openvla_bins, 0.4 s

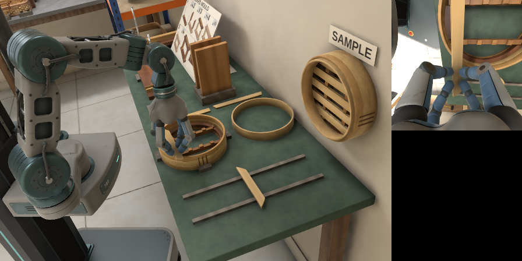R -60 47 988, 13 89 44, 87 11 -48, 24, tips 0 -22 155, 20 0 156, 0 20 155, -22 0 155. Base. Camera 720, -15 -79 -59

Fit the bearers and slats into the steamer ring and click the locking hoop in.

169 148 80 154 125 122 14 128 128 128 127 127 127 128 128 128 128 127 129 128 128 128
